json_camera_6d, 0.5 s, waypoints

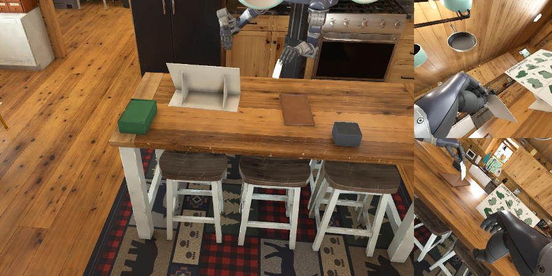R 149 -620 2383, 5 92 40, 13 39 -91, 52, tips 14 14 125, 21 80 126, 4 80 126, -13 81 122, -28 83 109. L 452 -462 2109, -56 81 -20, 34 44 83, 0, tips 16 -49 122, 22 -55 126, 4 -45 123, -12 -44 120, -28 -49 109. Base. Camera 1170, -2 -78 -62
{"right": {"position": [0.149, -0.620, 2.383], "rotation": [0.990, -0.099, 0.102, 0.133, 0.391, -0.911], "gripper": 0.052, "thumb": [0.014, 0.014, 0.125], "index": [0.021, 0.080, 0.126], "middle": [0.004, 0.080, 0.126], "ring": [-0.013, 0.081, 0.122], "little": [-0.028, 0.083, 0.109]}, "left": {"position": [0.452, -0.462, 2.109], "rotation": [-0.761, -0.396, 0.514, 0.336, 0.437, 0.834], "gripper": 0.000, "thumb": [0.016, -0.049, 0.122], "index": [0.022, -0.055, 0.126], "middle": [0.004, -0.045, 0.123], "ring": [-0.012, -0.044, 0.120], "little": [-0.028, -0.049, 0.109]}, "base": [0.000, 0.000, 0.000]}

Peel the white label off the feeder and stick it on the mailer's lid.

{"right": {"position": [0.153, -0.621, 2.383], "rotation": [0.990, -0.096, 0.104, 0.134, 0.391, -0.911], "gripper": 0.052, "thumb": [0.015, 0.013, 0.125], "index": [0.021, 0.081, 0.126], "middle": [0.004, 0.081, 0.126], "ring": [-0.013, 0.082, 0.122], "little": [-0.027, 0.084, 0.109]}, "left": {"position": [0.456, -0.462, 2.110], "rotation": [-0.761, -0.398, 0.513, 0.334, 0.438, 0.835], "gripper": 0.000, "thumb": [0.016, -0.068, 0.113], "index": [0.019, -0.031, 0.113], "middle": [0.004, -0.045, 0.122], "ring": [-0.012, -0.044, 0.120], "little": [-0.028, -0.049, 0.109]}, "base": [0.026, -0.097, 0.099]}
